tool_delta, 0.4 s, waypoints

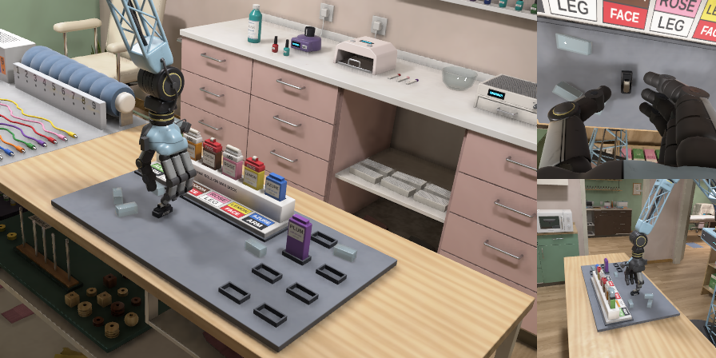R -205 762 1443, 3 100 -2, 81 -3 -59, 51, tips 0 -39 176, 30 36 178, 0 36 178, -30 36 178. Camera 1692, 3 44 90, 100 -8 0

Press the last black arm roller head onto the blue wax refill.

R500501506500500501498t500500500i500499500m500498500r500498500
